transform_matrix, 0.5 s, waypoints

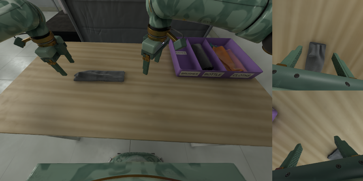R 530 -68 123, 0 1 -100, -81 59 1, 86. L 565 337 83, 0 0 -100, 100 -1 0, 80. Base. Head 0 57. Camera 220 0 402, 54 0 -84, 0 -100 0
right matrix: -0.593 -0.805 -0.004 0.530 -0.805 0.593 0.013 -0.068 -0.009 0.011 -1.000 0.123; gripper: 0.086
left matrix: 0.013 1.000 0.001 0.565 1.000 -0.013 0.001 0.337 0.001 0.001 -1.000 0.083; gripper: 0.080
base: 0.000 0.000 0.000
head: -0.002 0.999

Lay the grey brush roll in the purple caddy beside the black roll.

right matrix: -0.229 -0.973 -0.002 0.555 -0.973 0.229 0.014 0.035 -0.013 0.005 -1.000 0.101; gripper: 0.091
left matrix: 0.014 1.000 0.009 0.566 1.000 -0.014 0.004 0.326 0.004 0.009 -1.000 0.078; gripper: 0.089
head: -0.005 0.998
